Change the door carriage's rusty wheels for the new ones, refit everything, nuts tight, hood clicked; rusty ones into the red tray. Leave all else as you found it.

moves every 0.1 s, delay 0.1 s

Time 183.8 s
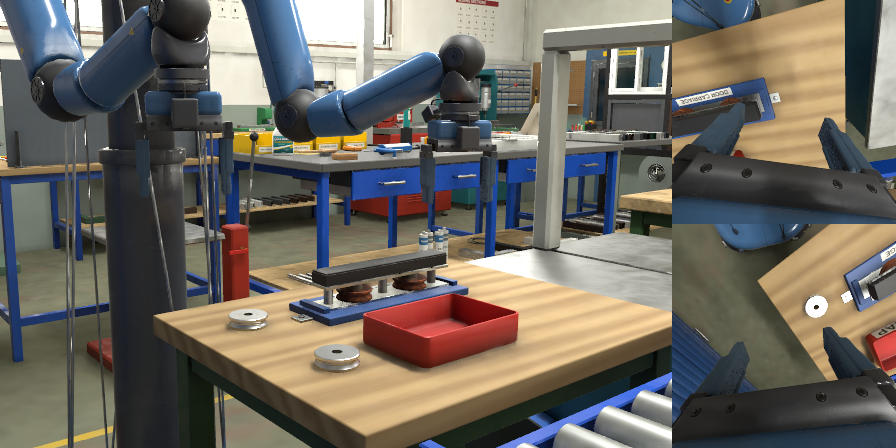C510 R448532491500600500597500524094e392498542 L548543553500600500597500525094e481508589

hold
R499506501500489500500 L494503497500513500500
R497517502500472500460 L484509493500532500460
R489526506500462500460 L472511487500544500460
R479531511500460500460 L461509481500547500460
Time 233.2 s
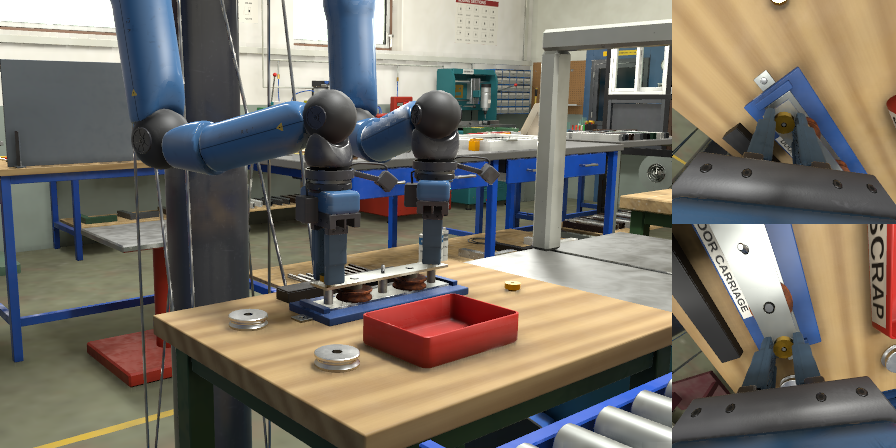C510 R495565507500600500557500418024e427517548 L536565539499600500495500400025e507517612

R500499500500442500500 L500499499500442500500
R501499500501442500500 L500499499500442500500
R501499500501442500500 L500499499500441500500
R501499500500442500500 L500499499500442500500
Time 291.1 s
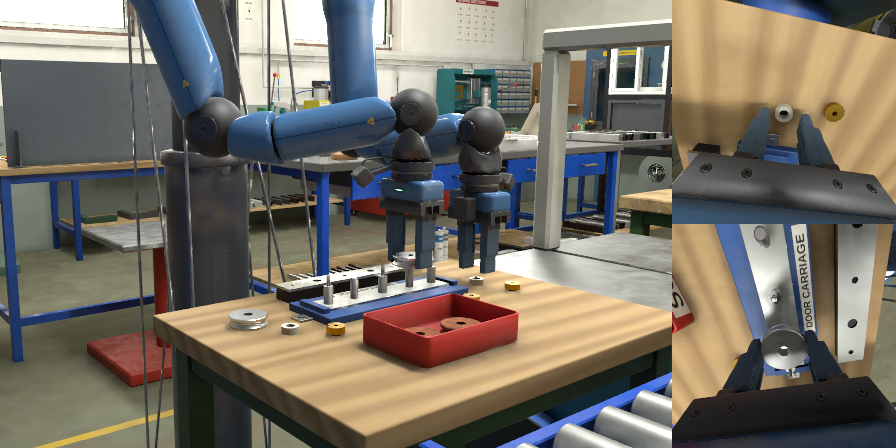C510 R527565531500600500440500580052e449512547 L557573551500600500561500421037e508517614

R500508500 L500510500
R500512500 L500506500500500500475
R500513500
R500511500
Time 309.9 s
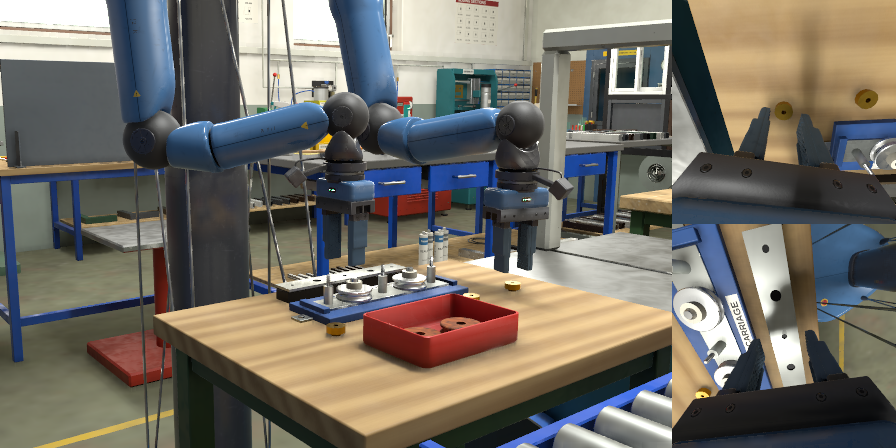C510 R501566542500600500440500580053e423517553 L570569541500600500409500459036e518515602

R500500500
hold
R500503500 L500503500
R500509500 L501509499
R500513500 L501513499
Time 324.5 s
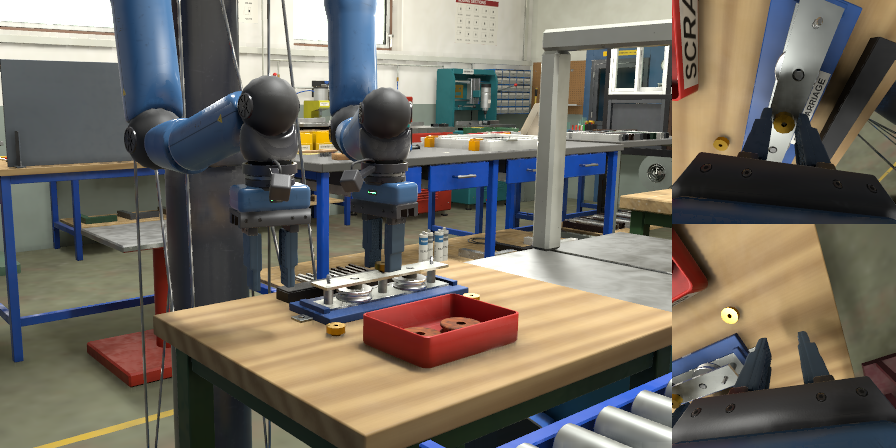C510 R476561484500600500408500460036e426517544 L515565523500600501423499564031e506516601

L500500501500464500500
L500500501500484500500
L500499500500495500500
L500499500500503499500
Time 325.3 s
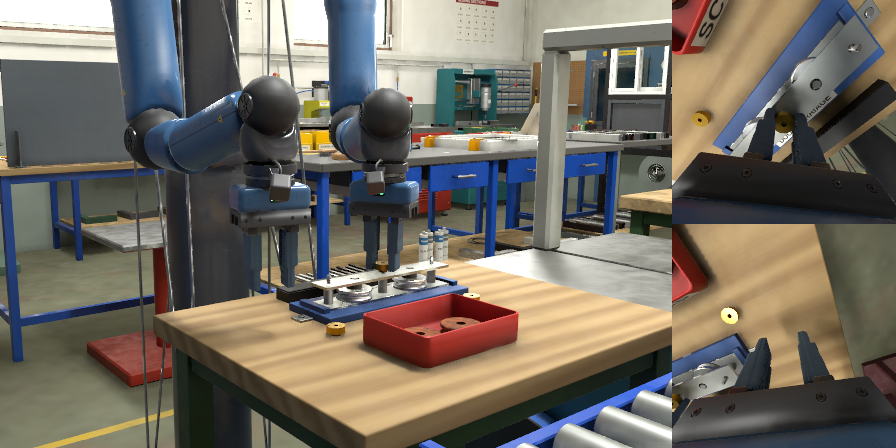C510 R476561484500600500408500460036e426517544 L516565523500600501412500548025e506516601

L500500500500558500500
L500500500500558500500
L500500500500559500500
L499500500500559500500
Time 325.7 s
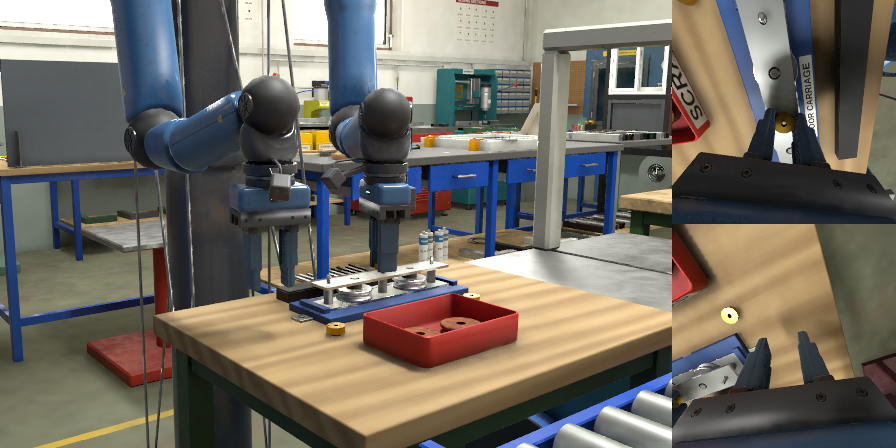C510 R476561484500600500408500460036e426517544 L516565523500600500482500598025e506516602

L499500500500558500500
L500500500500558500500
L500500500500558500500
L500500500500558500500
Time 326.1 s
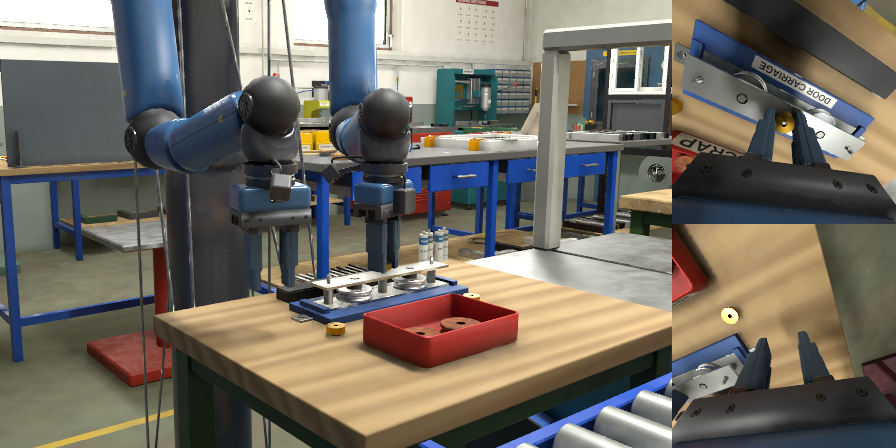C510 R477561484500600500408500460036e426517544 L516565523500600500566500575025e506516602

L500500500500558500500
L500500500500558500500
L500500500500559500500
L500500500500559500500
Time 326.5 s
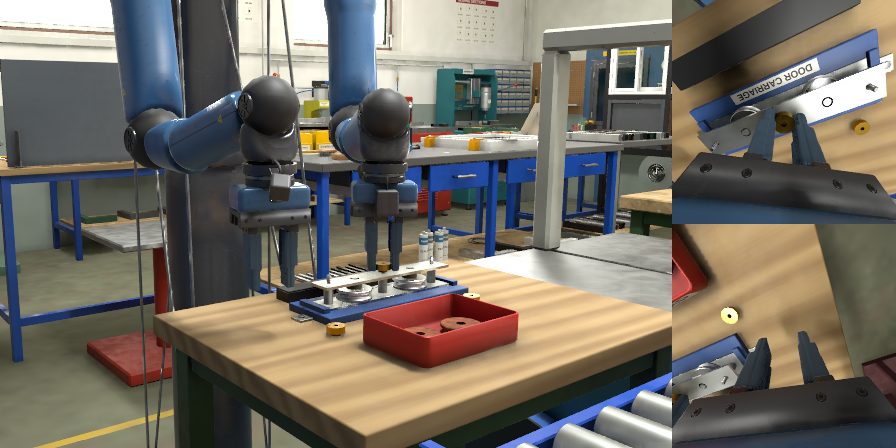C510 R476561484500600500408500460036e426517544 L516565523500600500600500496025e506516602

L500500500500558500500
L500500500500558500500
L500500500500558500500
L500500500500558500500
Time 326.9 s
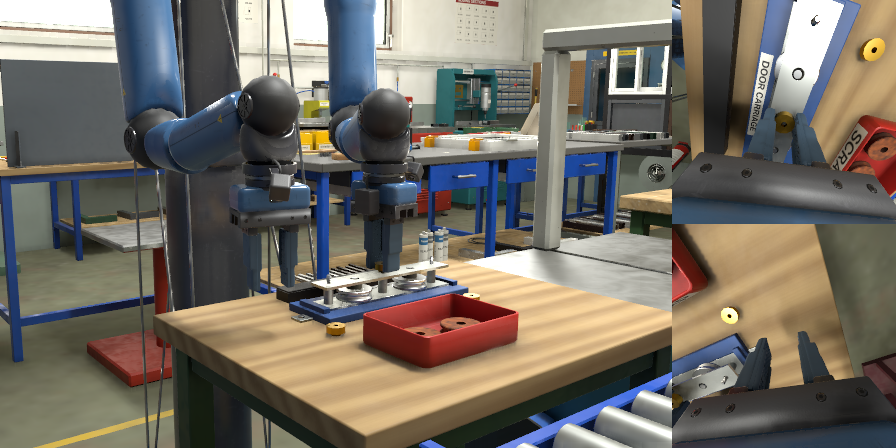C510 R476561484500600500408500460036e426517544 L515565523500600500559500419025e506516602

L500500500500559500500
L500500500500559500500
L500500500500558500500
L500500500500558500500
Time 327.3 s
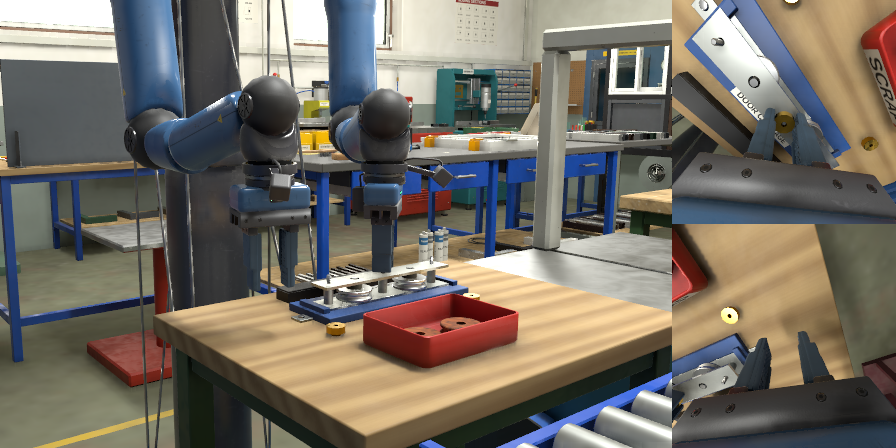C510 R476561484500600500408500460036e426517544 L515565523500600500473500404025e506516602

L500500500500558500500
L500500500500554500510
L500500500500534500507
hold
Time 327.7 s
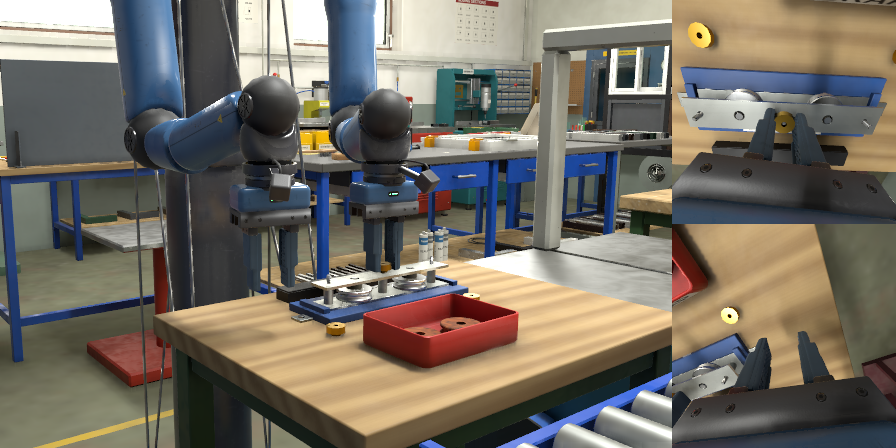C510 R476561484500600500408500460036e426517544 L515565523500600500409500458025e506516602

hold
hold
L500500500500500500500
hold
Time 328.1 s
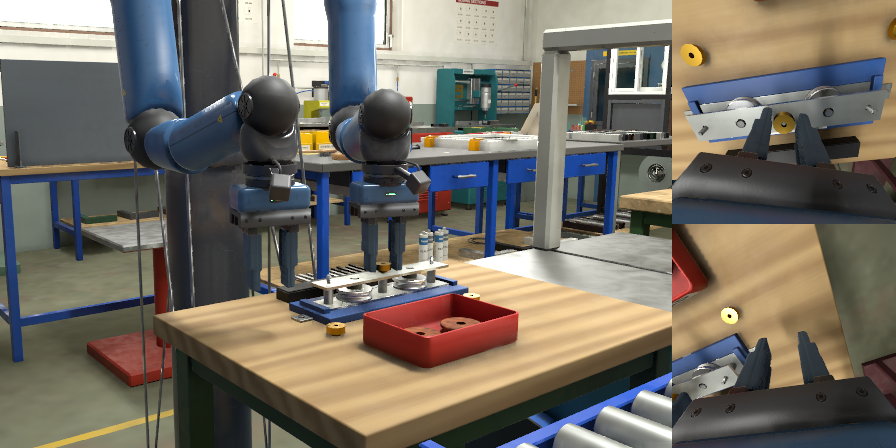C510 R476561484500600500408500460036e426517544 L516565523500600500405500468032e506516602

hold
L500499500500475500500
L500499500500451500500
L500499500500443500500
L499500500500442500500
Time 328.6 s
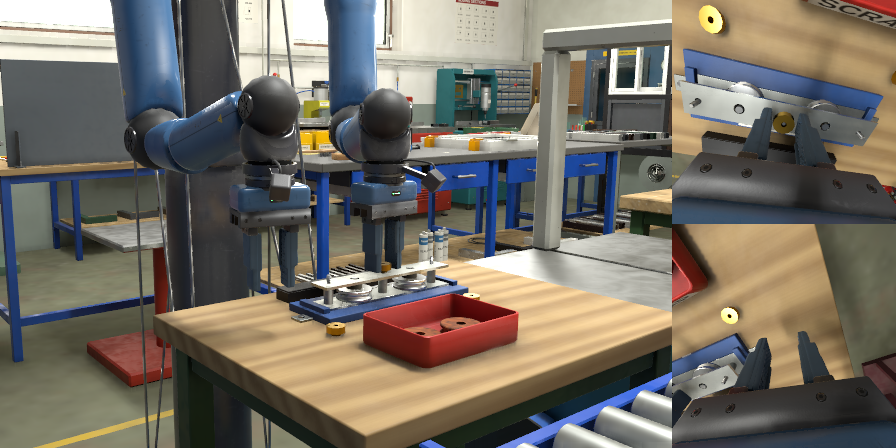C510 R476561484500600500408500460036e426517544 L516565523500600500431500428032e506516602

L499500500500442500500
L500500500500442500500
L500500500500443500500
L500500501500443500500
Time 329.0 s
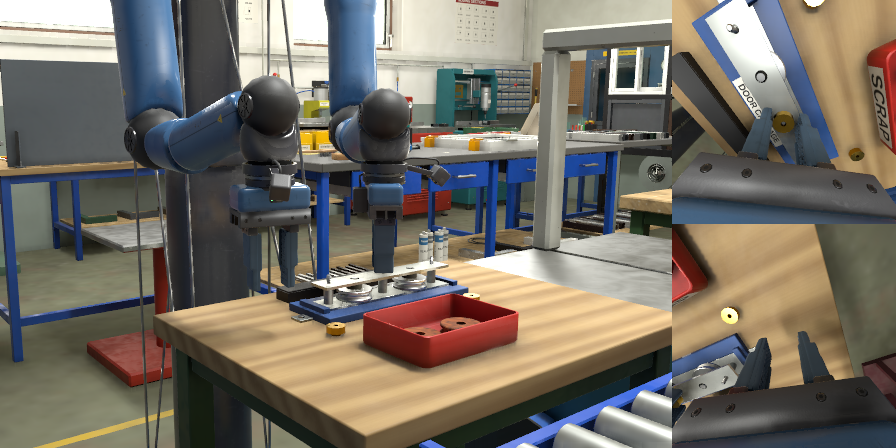C510 R476561484500600500408500460036e426517544 L515565523500600499513499401032e506516602

L500499501500442500500
L500499500500442500500
L500499500500443500500
L500500500500442501500
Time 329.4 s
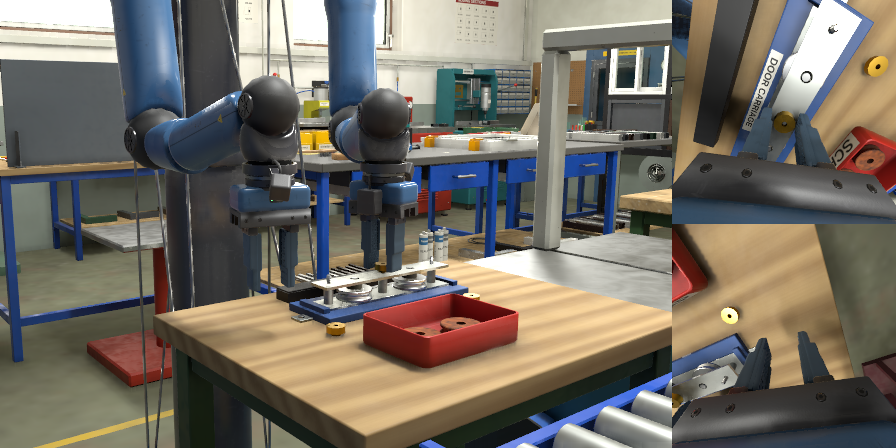C510 R476561484500600500408500460036e426517544 L515565523501600500585499447032e506516602

L500500500500442501500
L500500500500443500500
L500499500500443500500
L500499500500442500500
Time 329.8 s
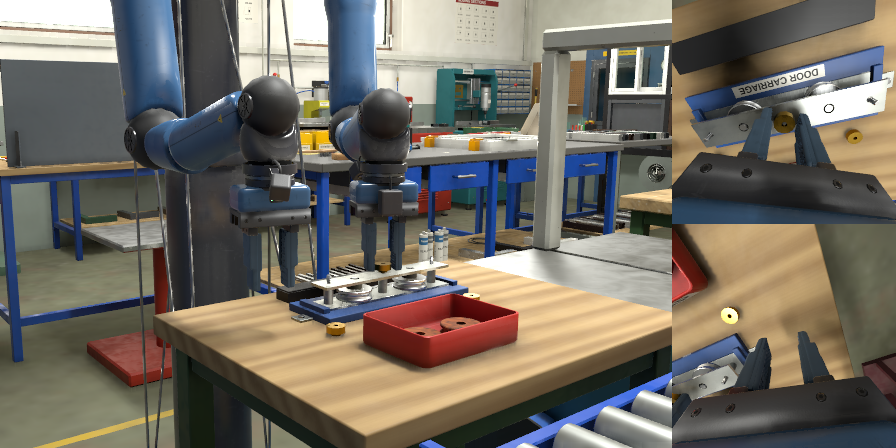C510 R476561484500600500408500460036e426517544 L515565523500600500595500532032e506516602

L500500500500442500500
L500500500500442500500
L500500500500442500500
L500500500500443500500
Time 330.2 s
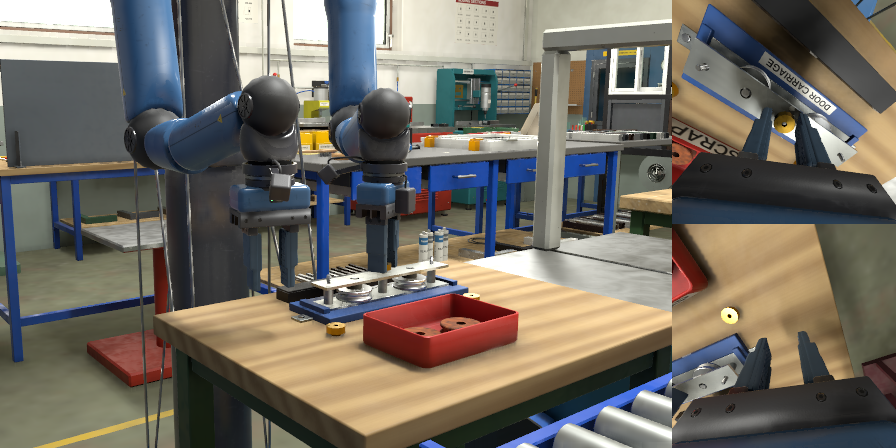C510 R476561484500600500408500460036e426517544 L515565523500600500534500594032e506516602

L500499501500443500500
L500499501500442500500
L500500500500442500500
L500500500500442500500
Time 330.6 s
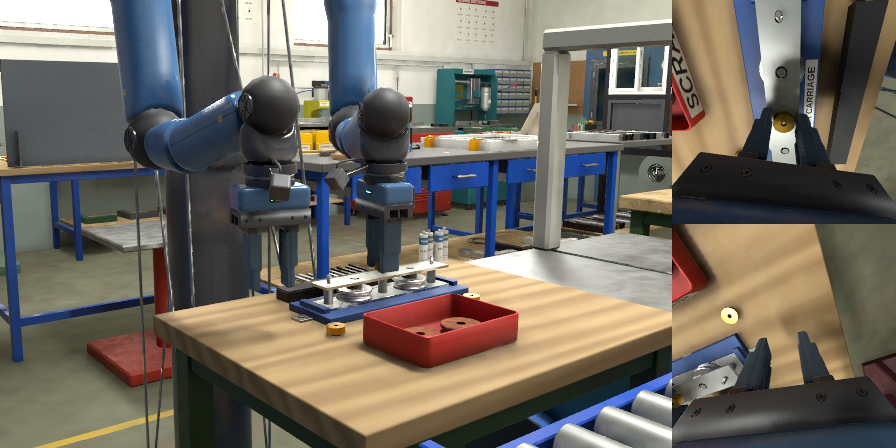C510 R476561484500600500408500460036e426517544 L515565523500600500448500586032e506516602

L500500500500442500500
L500500500500446500482
L500499500500464500500
L500499500500484500500
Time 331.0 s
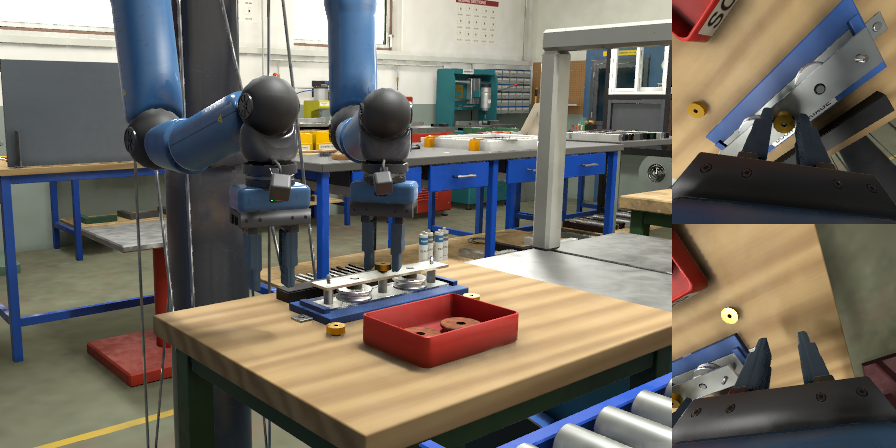C510 R476561484500600500408500460036e426517544 L516565523500600501402500521032e506516601

hold
L500500500500503500500
L500500500500525500500
L500500500500547500500
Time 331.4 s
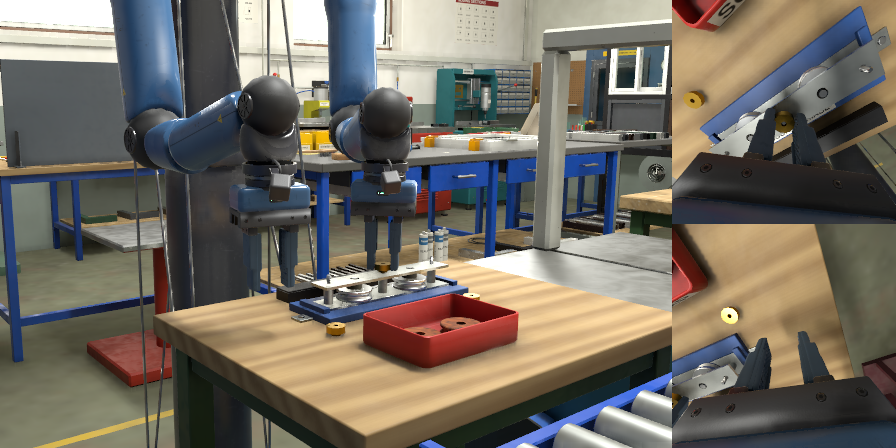C510 R476561484500600500408500460036e426517544 L515565523500600501402500520025e506516601

L500500500499556500500
L500500500499558500500
L500500500500558500500
L500500500500559500500
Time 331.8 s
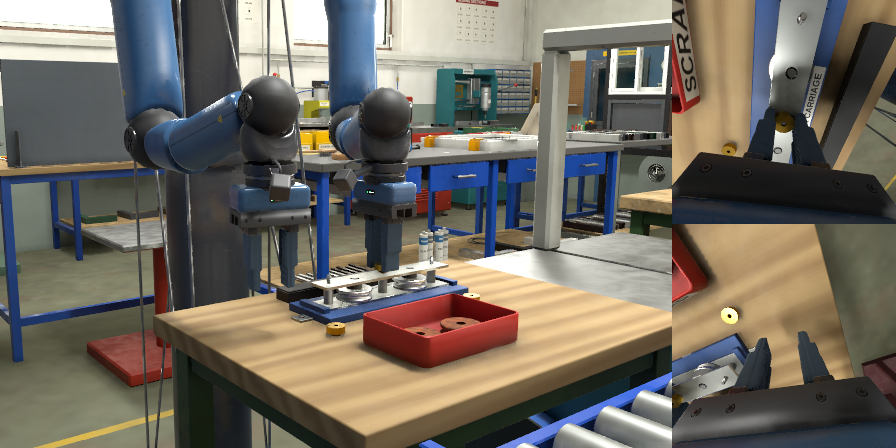C510 R476561484500600500408500460036e426517544 L515565523500600500451500587025e506516601

L500500500500559500500
L500500500500558500500
L500500500500558500500
L500500500500558500500
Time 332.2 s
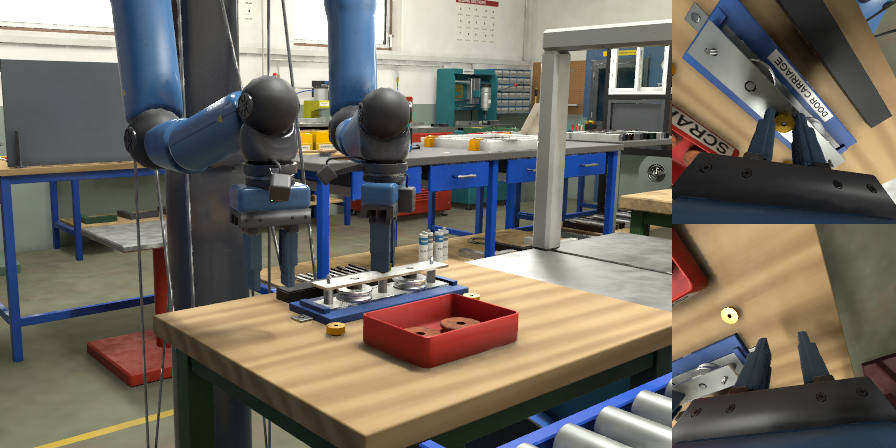C510 R476561484500600500408500460036e426517544 L515565523500600500537500593025e506516601

L500500500500558500500
L500500500500558500500
L500500500500559500500
L500500500500559500500
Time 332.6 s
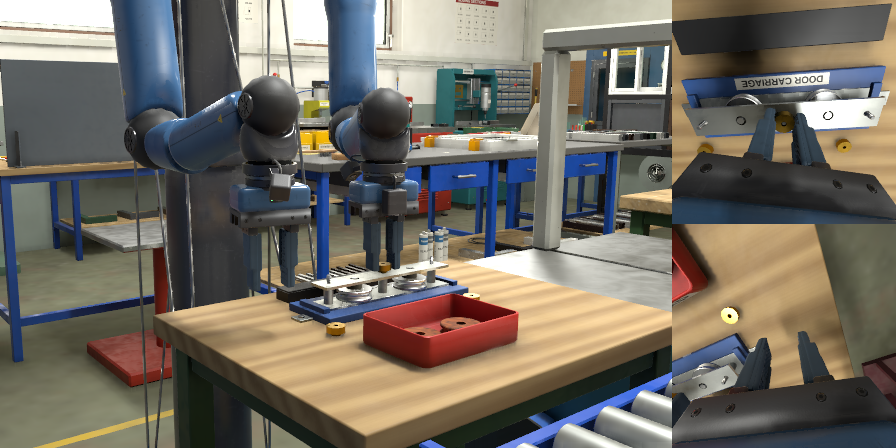C510 R476561484500600500408500460036e426517544 L515565523500600500596500529025e506516602

L500500500500558500500
L500500500500558500500
L500500500500558500500
L500500500500558500500
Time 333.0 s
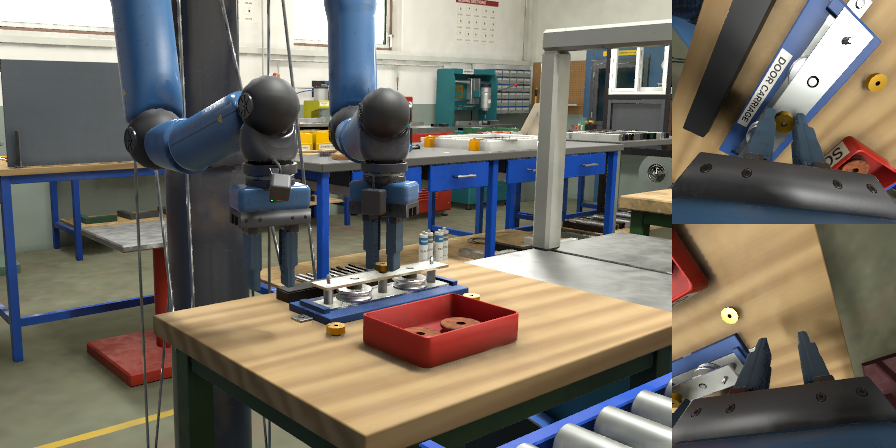C510 R476561484500600500408500460036e426517544 L516565523500600500582500443025e506516602

L499500500500559500500
L499500500500559500500
L499501500500558500500
L499501500500558500500
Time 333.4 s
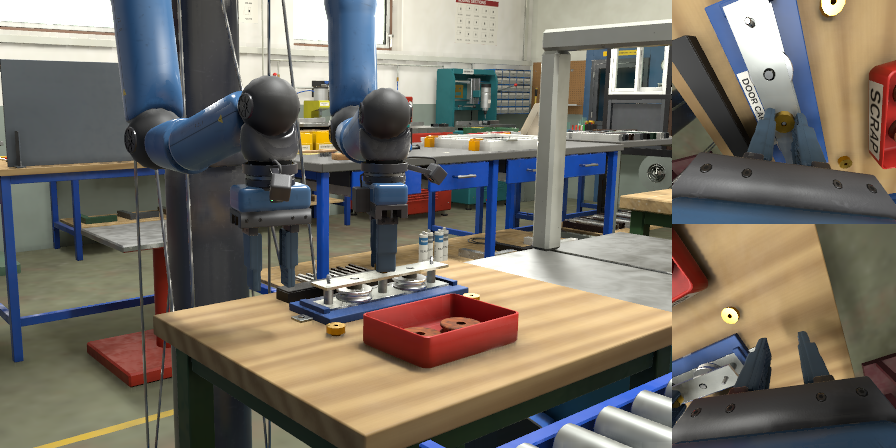C510 R477561484500600500408500460036e426517544 L516565523500600500507500400025e506516602

L499501500500559500500
L499501500500559500500
L500501500500558500500
L500501500500554500510
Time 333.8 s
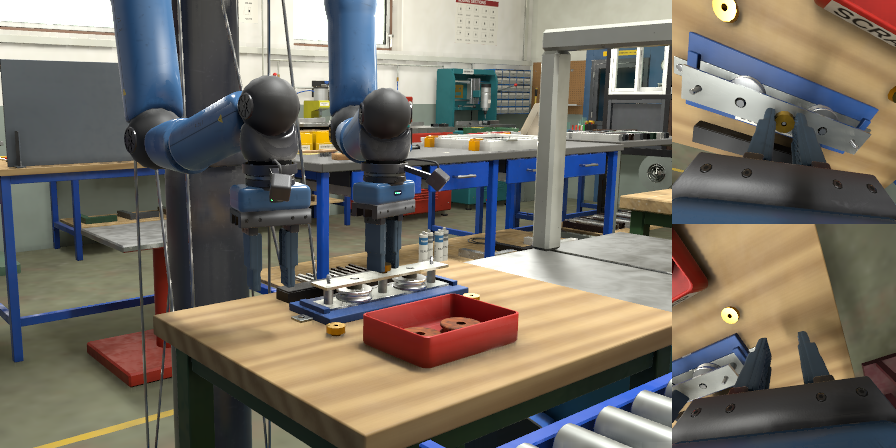C510 R477561484500600500408500460036e426517544 L516565523500600500426500433025e506516602

L500501500500533500507
L499501500500511500500
hold
L500500500
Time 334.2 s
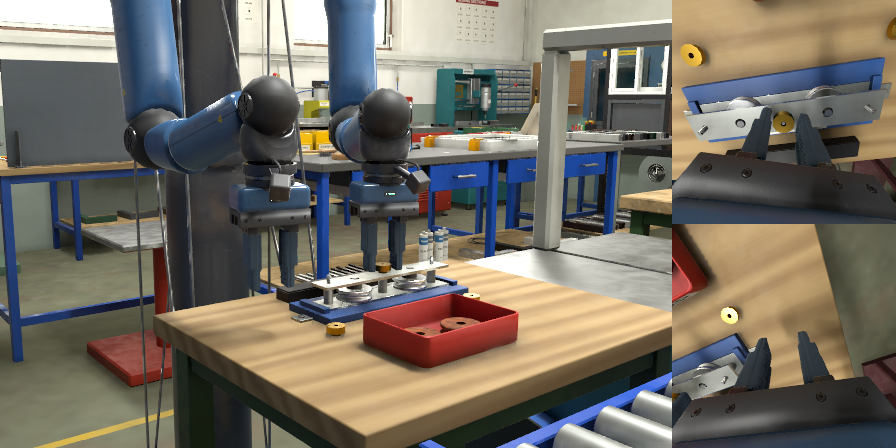C510 R476561484500600500408500460036e426517544 L515565523500600500405500468035e506516602

hold
L500499500500500500500
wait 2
L500500500500475500500
L500500500500451500500
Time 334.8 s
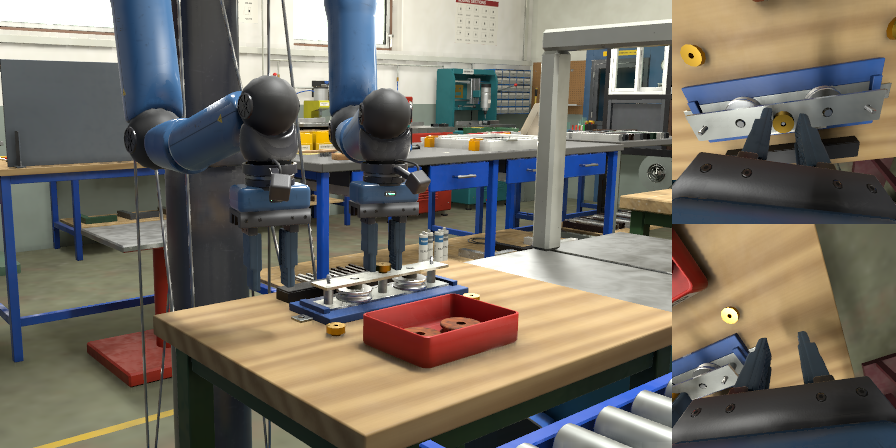C510 R476561484500600500408500460036e426517544 L515565523500600500405500468032e506516602

L500500501500443500500
L500500501500442500500
L500500500500442500500
L500500500500443500500
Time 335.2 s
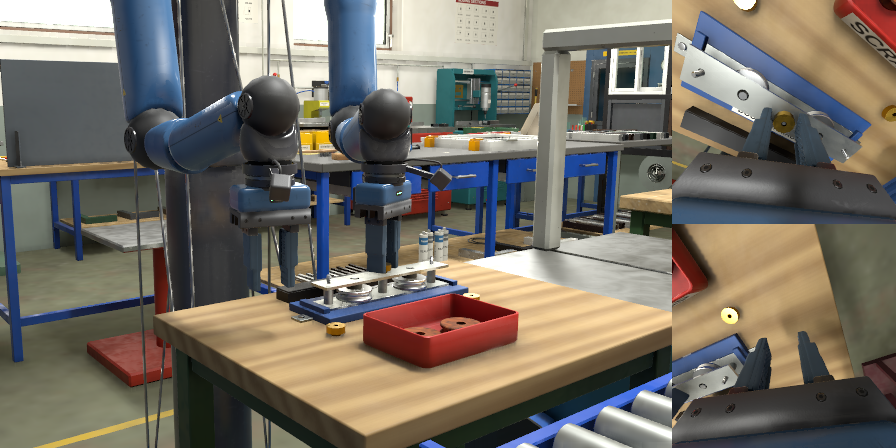C510 R476561484500600500408500460036e426517544 L515565523500600500459500409032e506516602

L500499500500443500500
L500499500500442500500
L500500500500442500500
L500500500500442500500
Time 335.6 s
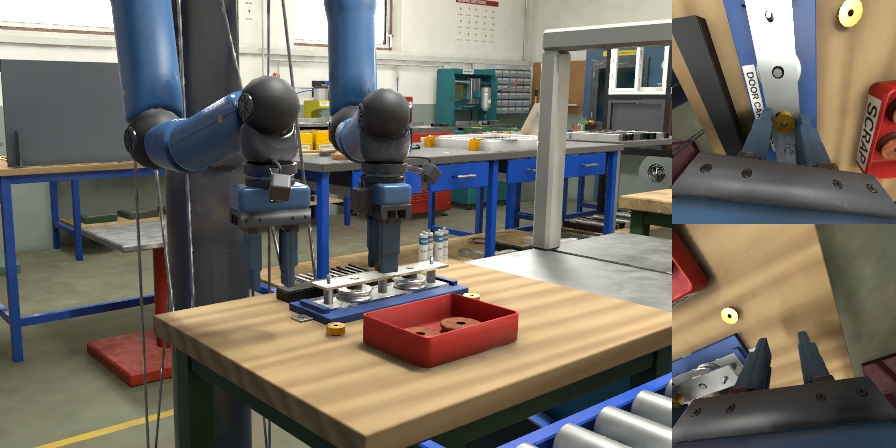C510 R476561484500600500408500460036e426517544 L515565523500600499545499411032e506516602

L500500500500443500500
L500500500500443501500
L500500500500442501500
L500499500500442500500
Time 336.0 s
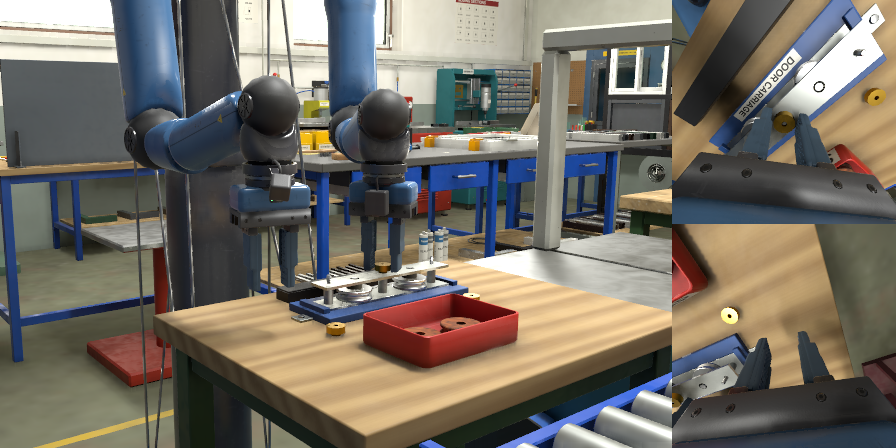C510 R476561484500600500408500460036e426517544 L515565523500600500598500478032e506516602

L500499500500442500500
L500500500500442500500
L500500500500443500500
L500500501500443500500
